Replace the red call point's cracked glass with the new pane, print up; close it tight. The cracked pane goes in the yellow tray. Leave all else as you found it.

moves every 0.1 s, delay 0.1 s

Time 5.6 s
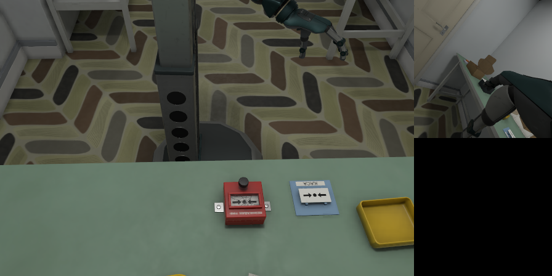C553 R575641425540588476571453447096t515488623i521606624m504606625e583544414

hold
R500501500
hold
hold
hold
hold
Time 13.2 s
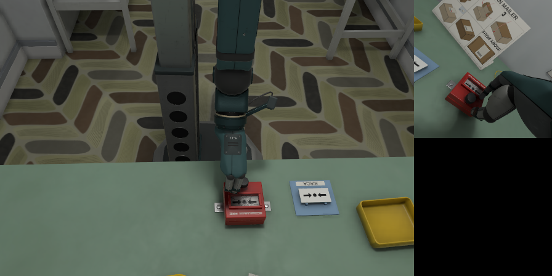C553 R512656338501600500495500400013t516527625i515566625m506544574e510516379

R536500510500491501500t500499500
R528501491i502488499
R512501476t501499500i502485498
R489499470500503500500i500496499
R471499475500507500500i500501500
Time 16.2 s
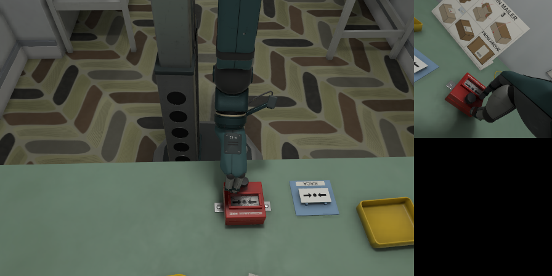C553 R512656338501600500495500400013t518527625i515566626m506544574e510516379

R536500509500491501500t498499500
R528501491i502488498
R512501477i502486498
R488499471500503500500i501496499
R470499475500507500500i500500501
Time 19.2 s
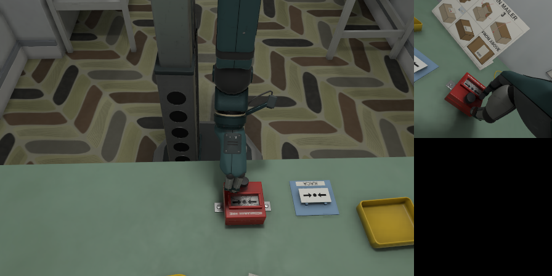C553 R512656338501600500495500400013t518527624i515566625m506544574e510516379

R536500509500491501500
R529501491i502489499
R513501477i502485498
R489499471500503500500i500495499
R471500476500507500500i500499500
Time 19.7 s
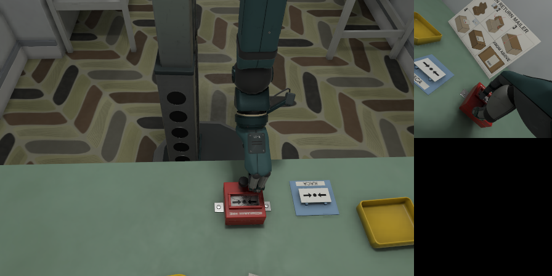C553 R522656335500600500504500400011t515528624i516565625m506544574e517516379

R469499495500507500500i500502500
R476499512499505500500t491506499
R492499518499501500500t488511498
R510500518500497500500t495506498
R525500513500494501500t498501500
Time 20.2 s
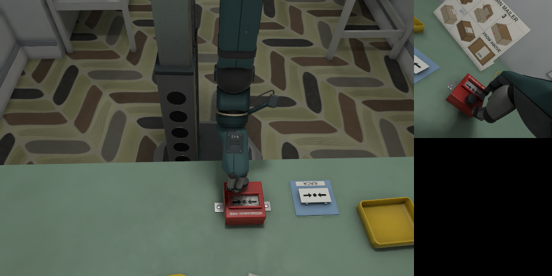C553 R513655337500600500496500400012t516527624i516566625m506544574e511516379

R530500505500493500500
R521501496t501499501
R507500488i500496500
R489499485500502500500
R476500488500505500500
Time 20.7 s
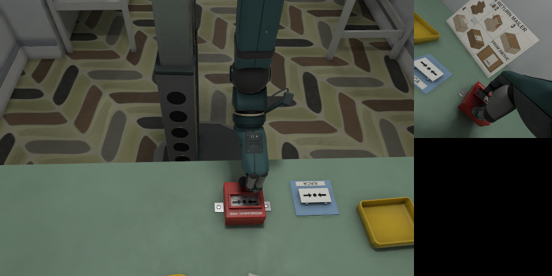C553 R521655336500600500503500400013t515527625i515567625m506544574e517516379

R473500496500506500500
R477500504500505500500t495504499
R494500511500501500500t496506499
R511500516500497500500t499502499
R524499512499494500500
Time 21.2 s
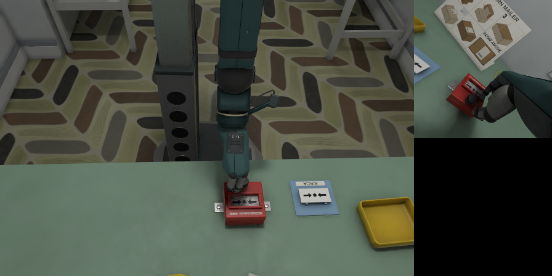C553 R513655337500600500496500400012t514527625i515566626m506544574e511515379

R528500505500494500500
R521501496501496500500t501499500
R507500488
R489500484500503500500
R476500487500506500500
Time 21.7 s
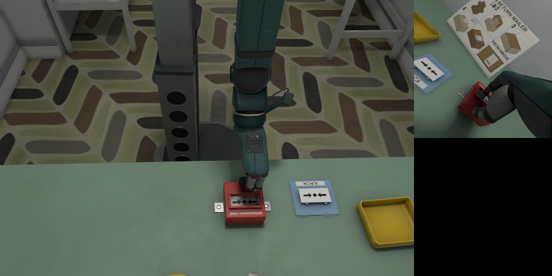C553 R521655336500600500503500400013t515527624i515566626m506544574e517515379

R474500497500506500500
R478499504499505500500t497504500
R494500512499501500500t499504500
R511500516500497500500
R524500512500494500500
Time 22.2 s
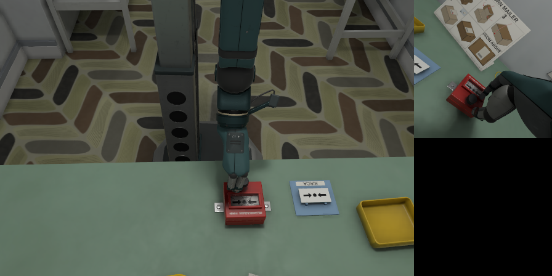C553 R513655337500600500496500400013t515527625i515566626m506544574e511515379

R528500504500493500500
R521501496
R507500488t500499500
R489500485500503500500
R475500487500506500500
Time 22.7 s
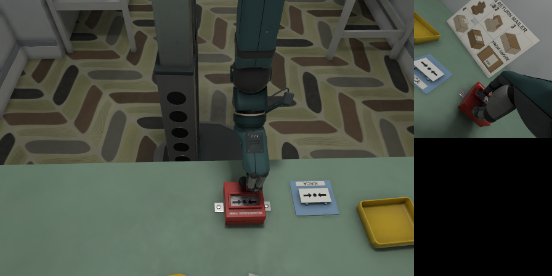C553 R520655335500600500502500400013t515527625i515566626m506544574e516516379

R473500496500506500500
R477499503499505500500t498504499
R486500505t499504499
R495500503500501500500
hold
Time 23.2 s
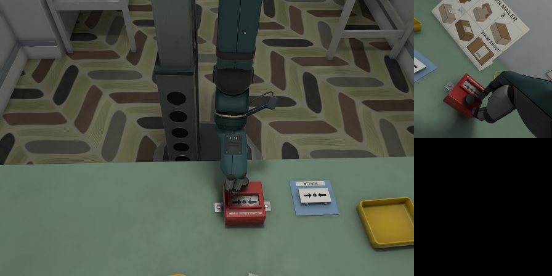C553 R511655336500600500495500400013t515527624i515566626m506544574e510516379

hold
R500500500498492506500t500497500i500503500
R502500500496483512500
R505500501494479515500
R508501500494479515500
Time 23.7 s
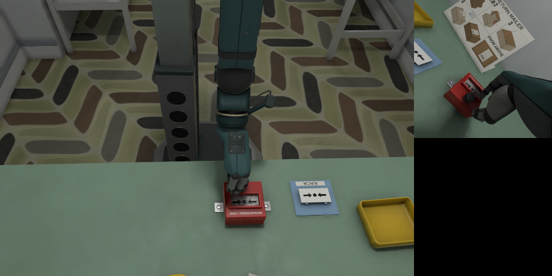C553 R511655335489599496510497401016t515525624i515569626m506544574e511516379

R511502501494479515500
R512502503494479516500
R512503505494479516500
R511503506493479516500
R509504506493480517500
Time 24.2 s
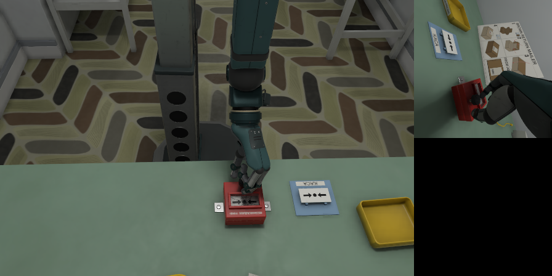C553 R516656336466591477548496412017t515524624i515569626m506544574e516519378

R507504505493482516500
R504502503496489510500
hold
hold
hold
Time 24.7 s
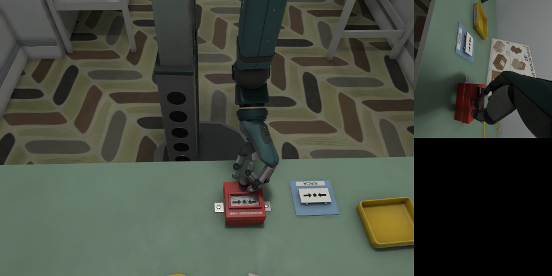C553 R518657337456582463565500424017t515524624i515569626m506544574e519523377

hold
hold
R501500501
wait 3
Rt501505500i500494500
hold
Ri500494500
Rt500504501i500494500
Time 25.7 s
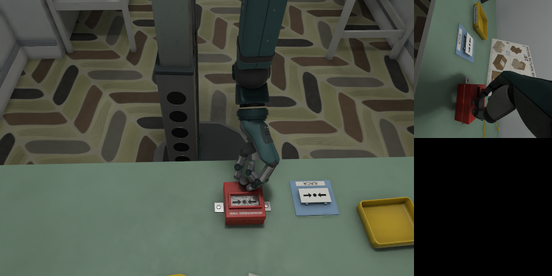C553 R518657337457582463565500424011t515528624i515564626m506544574e520523377

Ri500496500
Rt500502499i500496498
Rt500506497i501492497m500500497
Rt501510496i502489496
Ri502490497m500500497
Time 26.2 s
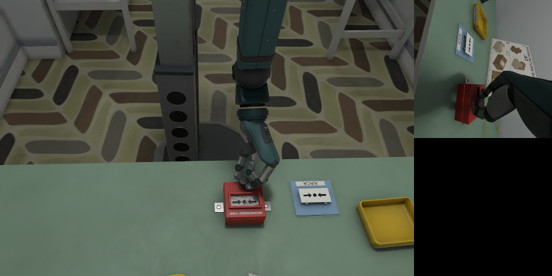C553 R518657337457582463565500424008t515529624i515562625m506544573e520523377

R500500500m500500497
Rm500500497
Rm500500497
Rm500500497
R500497500
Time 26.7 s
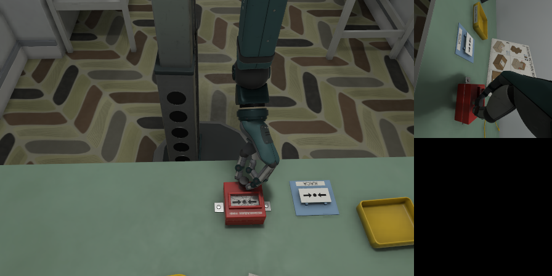C553 R518657337457582463565500424008t515530624i516561625m506544568e519523377

R500493501t501509498m500500497
R500490500500502498500
R500489499500506494500m500500497
R502490496501511488500
R505490492502515483500
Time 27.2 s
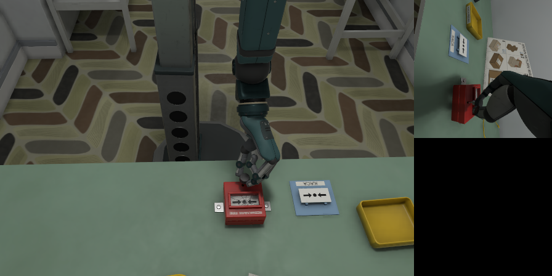C553 R518653337460585465561496421008t515530624i516561625m506544564e519520378

R512492484503517480500m500501499
R522497475503516479500
R529500469503514480500
R532502467503514480500
R533502466503514480500
